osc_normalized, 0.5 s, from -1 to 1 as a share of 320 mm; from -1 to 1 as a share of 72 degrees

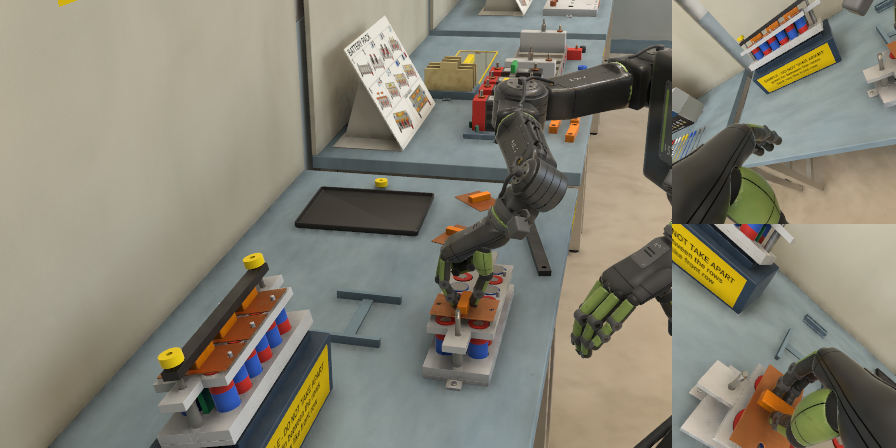R 521 124 108, 0 -1 -100, 90 -44 0, 10, tips 15 34 124, 24 60 125, 6 59 125, -10 43 56, -22 42 51. L 404 428 199, -1 0 -100, -100 4 1, 96, tips 15 16 120, 21 -110 122, 4 -110 123, -12 -111 120, -28 -108 100. Base. Camera 922 1377 822, -15 -90 -40, -98 18 -4

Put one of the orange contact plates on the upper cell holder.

[0.002, -0.001, -0.035, -0.005, 0.003, 0.010, 1.00, 0.000, 0.000, 0.000, 0.000, 0.000, 0.000, 0.000, 0.000, 0.000, 0.000, 0.000, 0.000, 0.000, 0.000, 0.000, 0.000, 0.000, 0.000, 0.000, 0.000, 0.000, -1.00, 0.000, 0.000, 0.000, 0.000, 0.000, 0.000, 0.000, 0.000, 0.000, 0.000, 0.000, 0.000, 0.000, 0.000, 0.000, 0.000, 0.000, 0.000]
